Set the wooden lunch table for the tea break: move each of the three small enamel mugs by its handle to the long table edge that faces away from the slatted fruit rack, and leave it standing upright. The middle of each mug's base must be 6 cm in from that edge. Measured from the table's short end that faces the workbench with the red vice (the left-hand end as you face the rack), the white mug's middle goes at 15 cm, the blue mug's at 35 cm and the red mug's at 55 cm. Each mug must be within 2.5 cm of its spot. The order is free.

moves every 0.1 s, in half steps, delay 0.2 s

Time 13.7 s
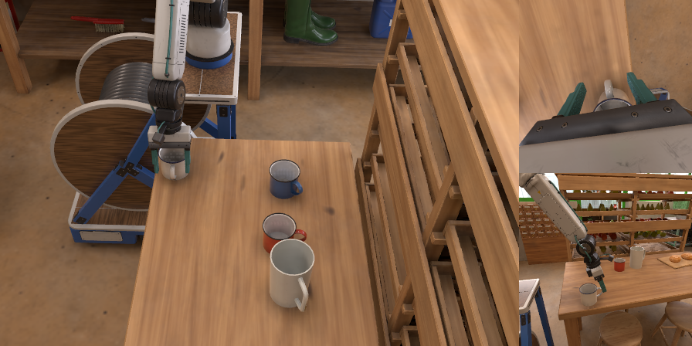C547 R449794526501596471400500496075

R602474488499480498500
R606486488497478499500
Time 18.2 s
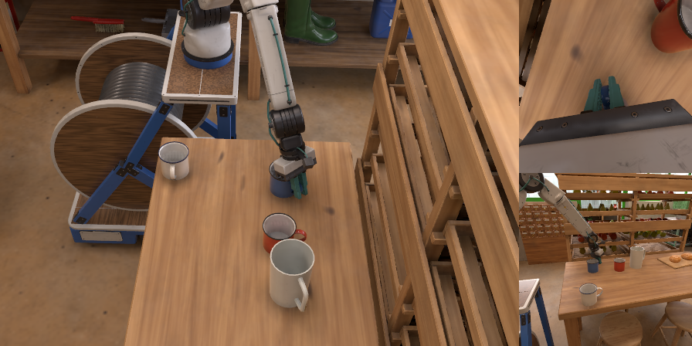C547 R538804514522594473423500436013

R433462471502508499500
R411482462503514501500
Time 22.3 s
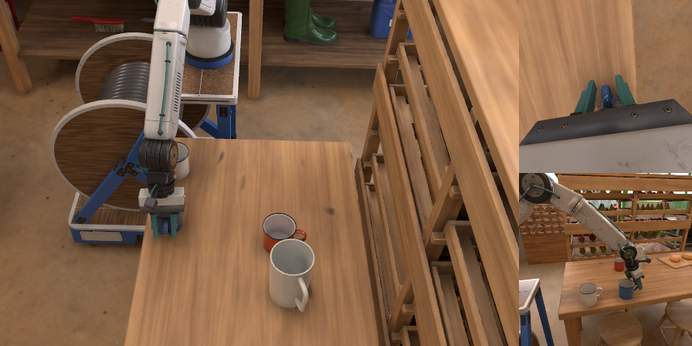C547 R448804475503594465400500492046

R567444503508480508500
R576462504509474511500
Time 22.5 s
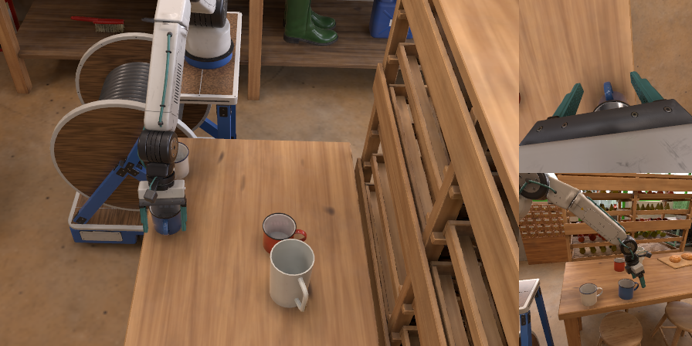C547 R449796476502594465400499491086

R571478504510470513500
R570492504512468512500
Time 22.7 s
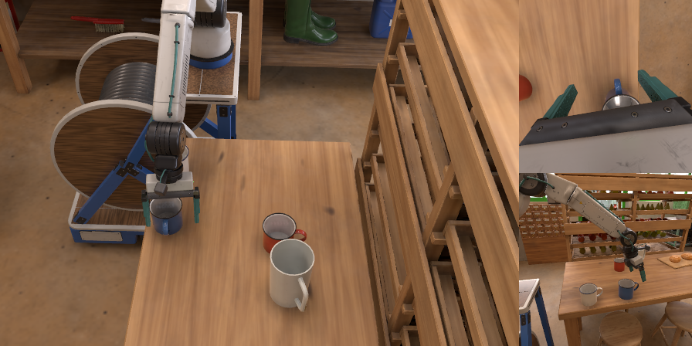C547 R456789476502595468401497484110

R570494504512466512500
R570494504512466512500
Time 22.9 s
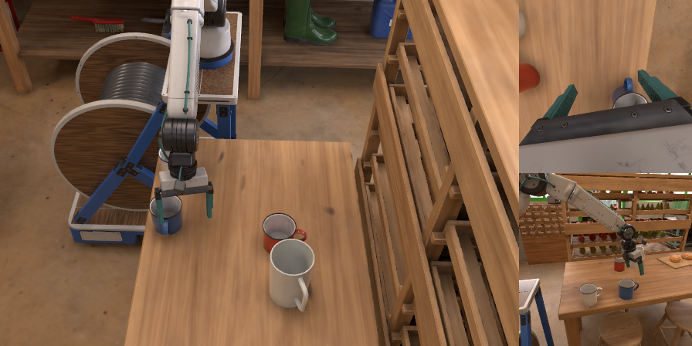C547 R464787476501596472404493473110

R570496504510466513500
R568498505510468513500
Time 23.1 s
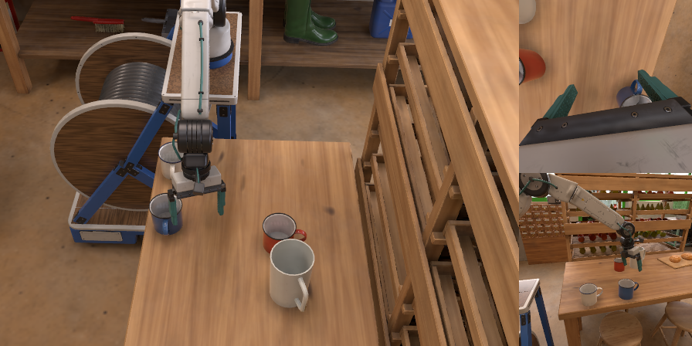C547 R472786477499597476409490460110

R568496505512468512500
R569494503512468512500
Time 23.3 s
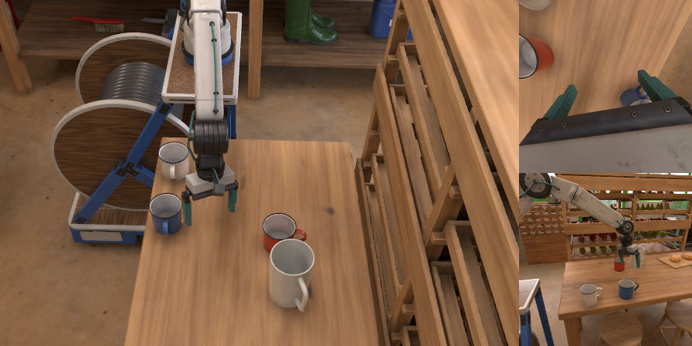C547 R479785477497598480416487448110

R569496503510468513500
R567496503510466513500
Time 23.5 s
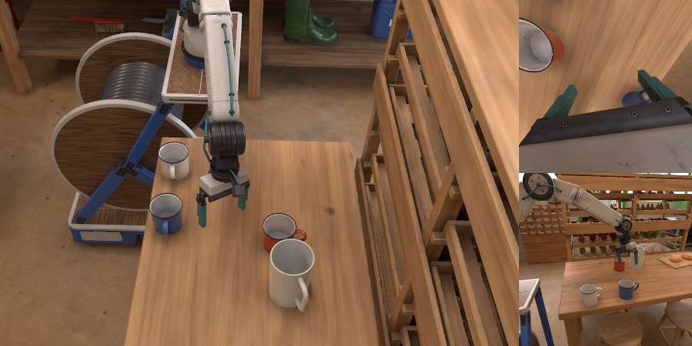C547 R487785478495599484423485437110

R567496503512466512500
R567498503512468512500
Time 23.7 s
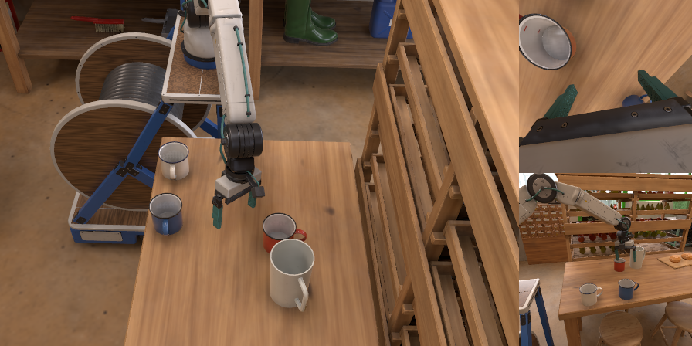C547 R495785478491599487433484428110

R567496503510468513500
R567496503510468513500
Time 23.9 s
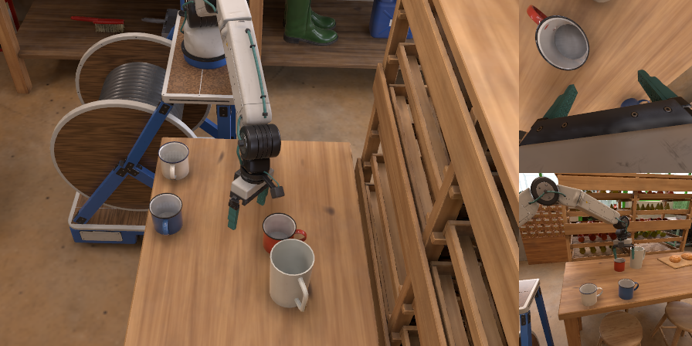C547 R502784478488599490444485419110

R568498505512468512500
R567502503512466512500
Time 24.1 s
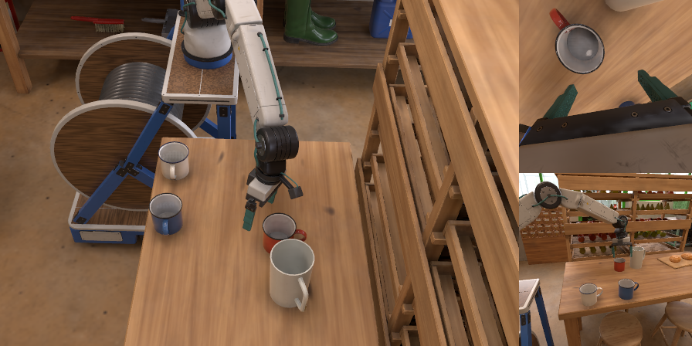C547 R510784479484598492455486412110

R566504502510466513500
R564508502510468513500
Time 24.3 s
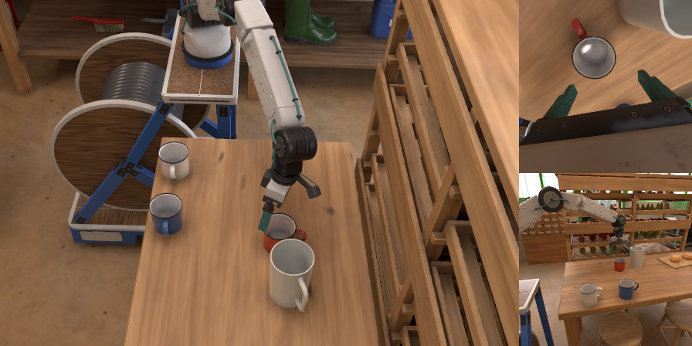C547 R517783479480598495467488406110

R562512501510470513500
R550518500509474511500
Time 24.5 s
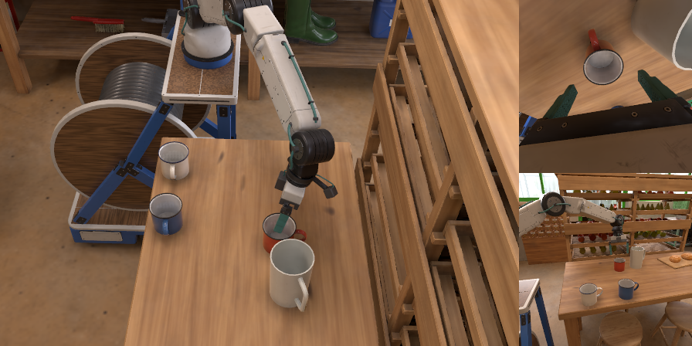C547 R525784479476597496481491402110

R538522501508478508500
R524524500505482507500
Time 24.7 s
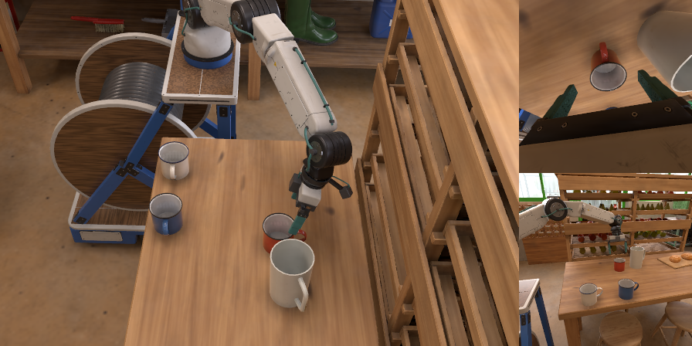C547 R532785479471596496493494400110

R513524501504486505500
R505518502503492503500
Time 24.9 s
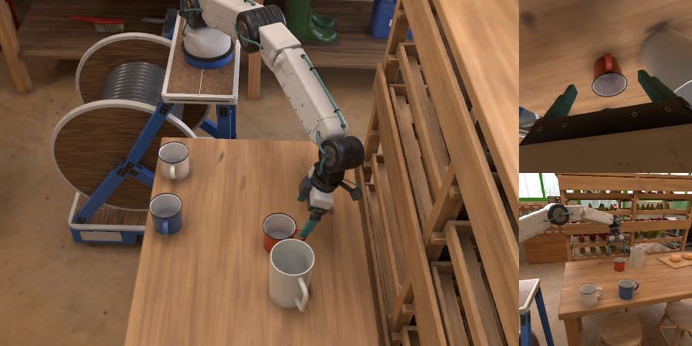C547 R536787479469595497502497400110

R500510500501496502500
R499504498
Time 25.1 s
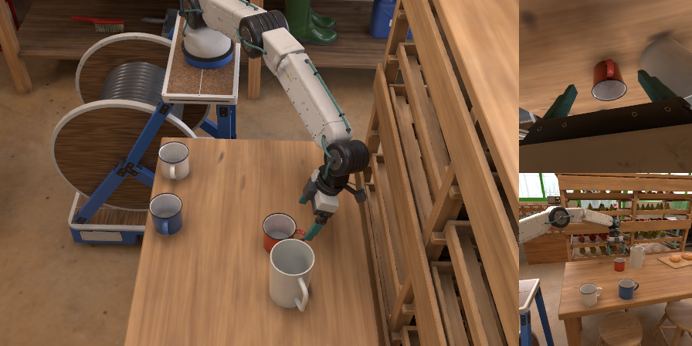C547 R538790479467594497507499400110

R500500500500498500500
hold
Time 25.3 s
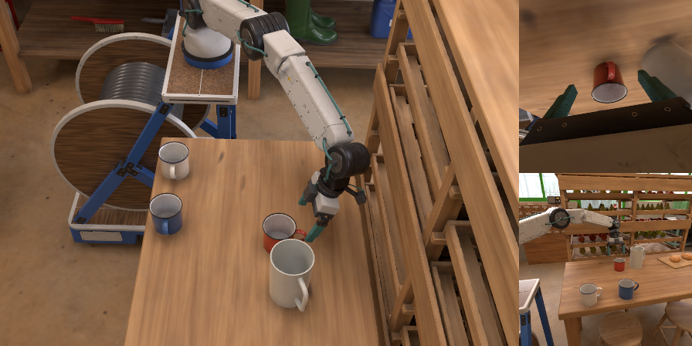C547 R538792480466594497509500400110

hold
R498510501
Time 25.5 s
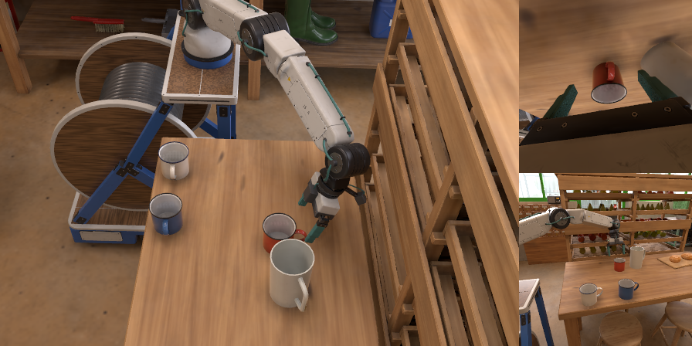C547 R538792479466594497510500400110

R496524502
R492540501
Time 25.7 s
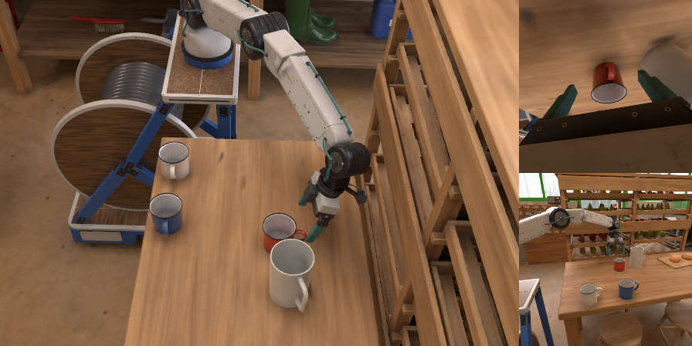C547 R538792479466594496510500401110

R490550502501500502460
R492550501500500500460
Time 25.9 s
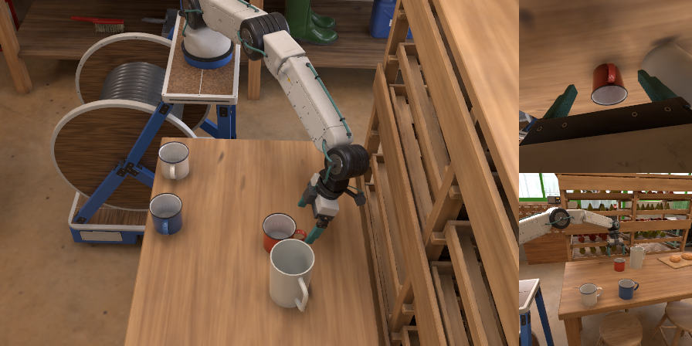C547 R538794480466594496510500400110

R494544501500500500460
R496528500
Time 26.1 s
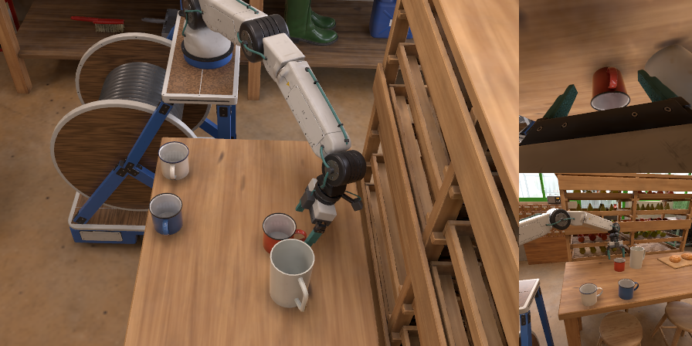C547 R536800480466594497510500400110

R498518501
R498506501500500500460
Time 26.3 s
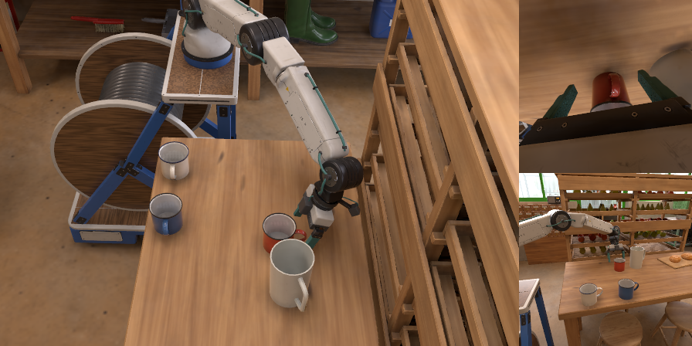C547 R536805480466594497510500400110

R500502500500500500460
R500500500500500500460
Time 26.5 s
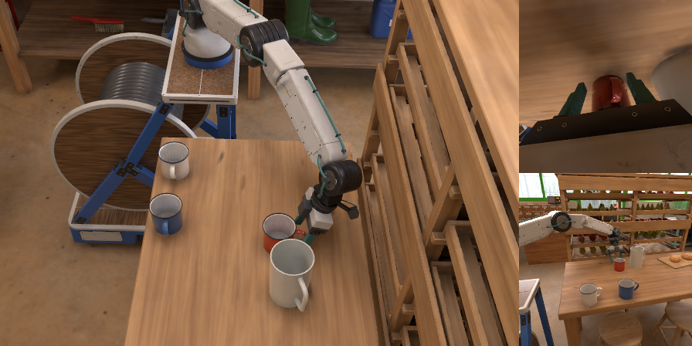C547 R535807480465594497510500400070

R500500500500500500470
hold
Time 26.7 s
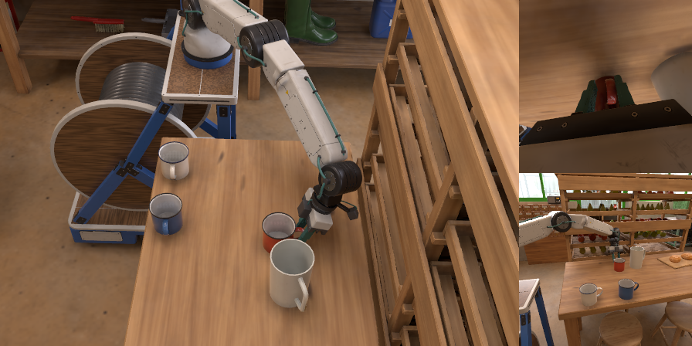C547 R535807480465594497510500400030

hold
R500488500
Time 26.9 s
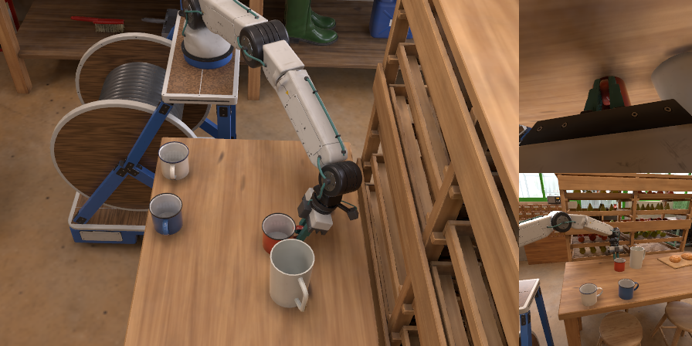C547 R535807480465594497510500400013

R496474500
R476458500
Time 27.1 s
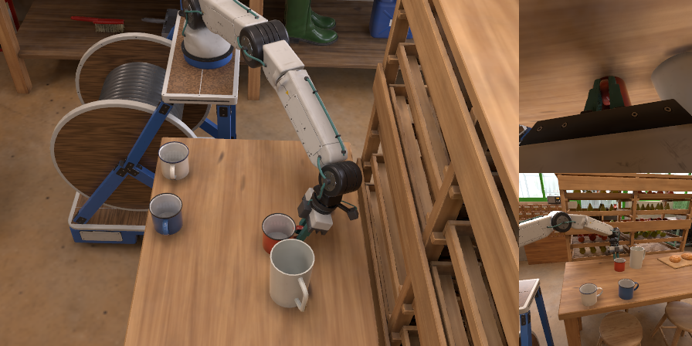C547 R535807480465594497510500400013

R452452501500496500500
R422462501500486500500
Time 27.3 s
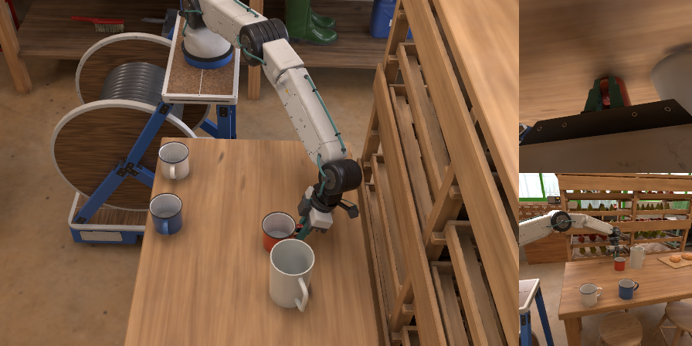C547 R535805480466594497510500400013

R402480501500478500500
R394492498501472502500
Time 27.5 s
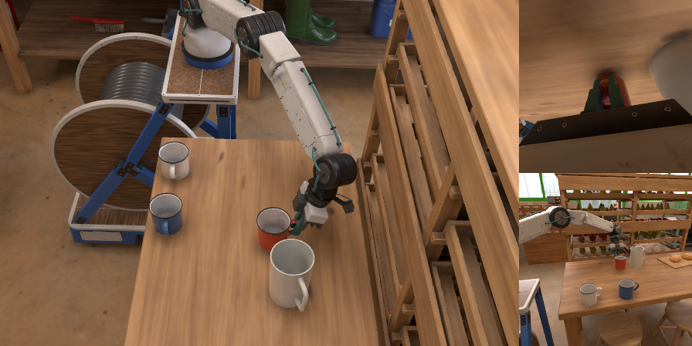C547 R530800480466594496511500401013

R394496497501468502500
R396498491500468500500
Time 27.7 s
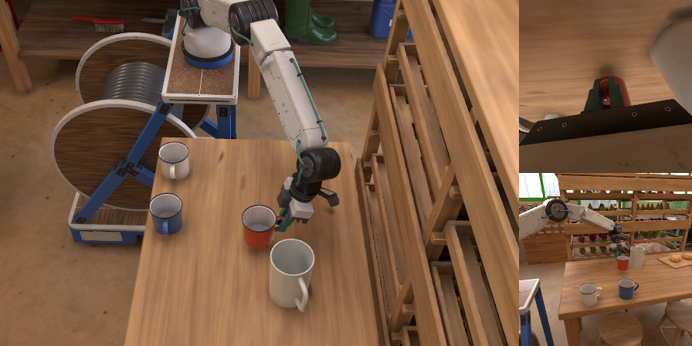C547 R519797480467594493519500402013

R396498482498470501500
R399500474499470503500
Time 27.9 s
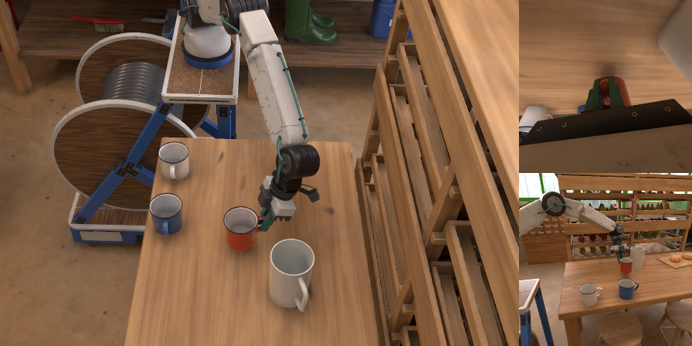C547 R507797479467594490532500405013

R400498467501468502500
R403498458500468500500
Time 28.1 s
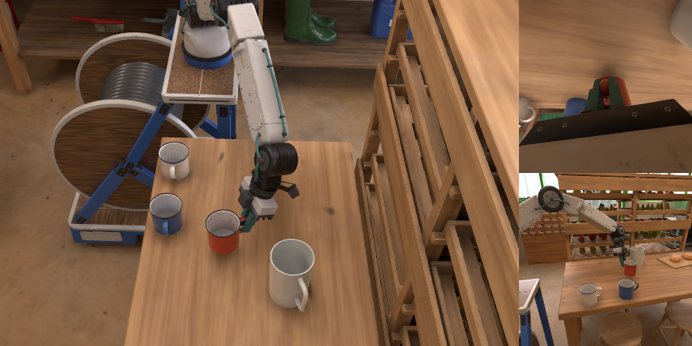C547 R496797478469594485543500410013

R405498452498470501500
R412500449498470501500
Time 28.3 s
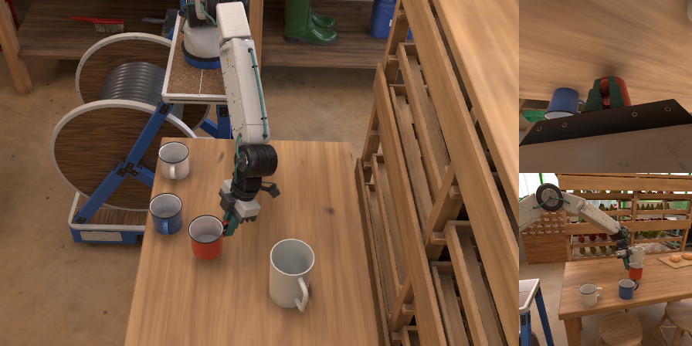C547 R485797474471594482554501416013

R419500450500470500500
R430506454500474500500
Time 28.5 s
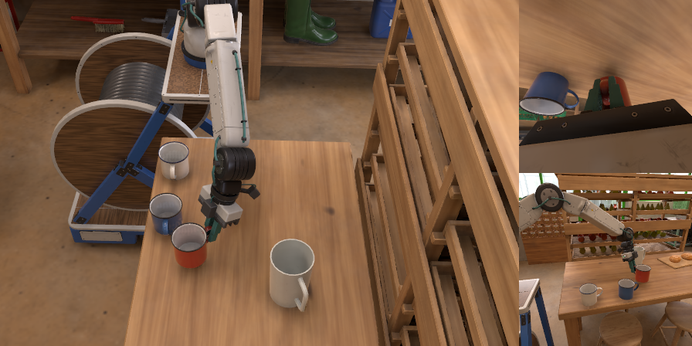C547 R474797469473594478563500423013

R442508462498478501500
R455516472498484501500
